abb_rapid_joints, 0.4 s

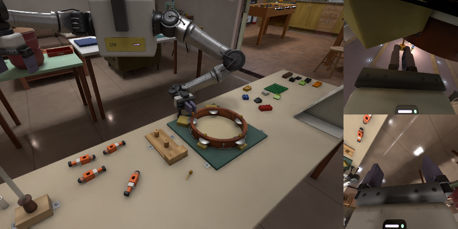R joints 106 50 -93 103 102 -97 54, 512 -259 351, 0 0 -100, 0 -100 0, 94. L joints 46 62 -110 130 -51 -109 -64, 372 339 99, 91 41 2, -41 91 0, 11. Torso joints 308. Base. Camera 1088 254 574, -82 -1 -58, -1 100 0
T_ROB_R: MoveAbsJ [106.0,49.7,-92.5,102.7,102.2,-97.1,53.6], vmax, fine, tool0;
T_ROB_R: g_MoveTo 94.0;
T_ROB_L: MoveAbsJ [46.1,61.7,-109.8,129.6,-50.9,-109.0,-64.2], vmax, fine, tool0;
T_ROB_L: g_MoveTo 10.5;
Set_torso [307.6];
Set_base [0.0,0.0,0.0];

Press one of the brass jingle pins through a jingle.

T_ROB_R: MoveAbsJ [105.9,49.7,-92.6,102.9,102.2,-97.1,53.6], vmax, fine, tool0;
T_ROB_L: MoveAbsJ [40.7,60.6,-106.0,126.1,-52.7,-107.4,-63.2], vmax, fine, tool0;
T_ROB_L: g_MoveTo 0.0;
